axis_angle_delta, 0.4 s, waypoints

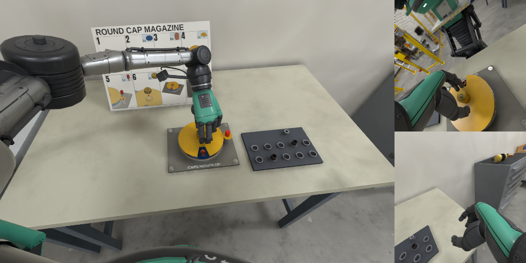R 455 -406 149, 41 57 -71, 81 -58 1, 25, tips 15 19 124, 15 75 126, 6 43 74, -10 40 66, -21 39 59. L 452 96 75, -1 1 -100, 87 49 0, 46, tips 15 -14 125, 24 -76 126, 6 -75 126, -10 -40 66, -21 -39 60. Base. Head 13 49. Camera 93 18 532, 61 15 -78, 23 -97 -1

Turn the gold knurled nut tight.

right position: 0.0 0.0 0.0; thumb: 0.0 0.0 0.0; index: 0.0 0.0 0.0; middle: 0.0 0.0 0.0; ring: 0.0 0.0 0.0; little: 0.1 0.0 0.0
left position: 0.0 0.0 0.0; rotation: 0.01 0.00 1.00 18.2; gripper: 3.8; thumb: 0.0 -0.4 -0.1; index: 0.0 0.4 -0.1; middle: 0.0 0.3 0.0; ring: 0.0 0.0 0.1; little: 0.1 0.0 0.0
base: 0.0 0.0 0.0
